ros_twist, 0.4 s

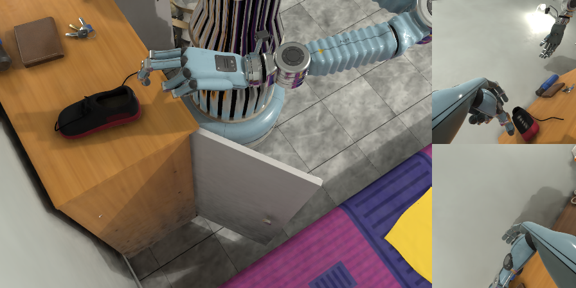R 539 -140 649, 48 87 -14, 83 -50 -26, 108, tips 16 23 126, 25 155 127, 7 155 127, -11 156 122, -28 156 103. L 408 297 529, 55 -27 -79, -70 35 -62, 60, tips 16 -51 128, 25 -128 127, 7 -127 127, -9 -63 72, -20 -61 62. Camera 568 697 1272, -22 -29 -93, -84 54 2

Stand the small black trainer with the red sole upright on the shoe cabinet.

right_twist: {linear: {x: 0.000, y: -0.002, z: 0.000}, angular: {x: 0.00, y: 0.00, z: 0.00}}
right_gripper: {position: 0.108}
right_thumb: {thumb_x: 0.000, thumb_y: 0.000, thumb_z: 0.000}
right_index: {index_x: 0.000, index_y: 0.000, index_z: 0.000}
right_middle: {middle_x: 0.000, middle_y: 0.000, middle_z: 0.000}
right_ring: {ring_x: 0.000, ring_y: 0.000, ring_z: 0.000}
right_little: {little_x: 0.000, little_y: 0.000, little_z: 0.000}
left_twist: {linear: {x: -0.073, y: 0.032, z: 0.021}, angular: {x: -0.01, y: -0.06, z: -0.05}}
left_gripper: {position: 0.060}
left_thumb: {thumb_x: 0.000, thumb_y: 0.000, thumb_z: 0.000}
left_index: {index_x: 0.000, index_y: 0.000, index_z: 0.000}
left_middle: {middle_x: 0.000, middle_y: 0.000, middle_z: 0.000}
left_ring: {ring_x: 0.000, ring_y: 0.000, ring_z: 0.000}
left_little: {little_x: 0.000, little_y: 0.000, little_z: 0.000}
